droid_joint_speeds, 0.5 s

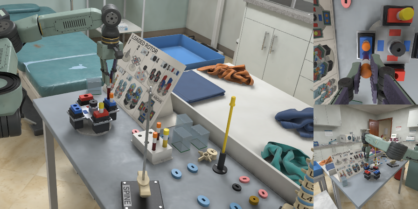R joints -83 105 77 97 74 101 69, 650 267 191, 0 1 -100, -100 -7 0, 14. Torso joints 618. Base. Camera 165 -917 788, 45 75 -48, 88 -47 8

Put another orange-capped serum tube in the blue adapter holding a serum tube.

[-0.03, -0.12, 0.13, 0.11, 0.13, -0.13, -0.03, 0.91, 0.000, 0.000, 0.000, 0.000]
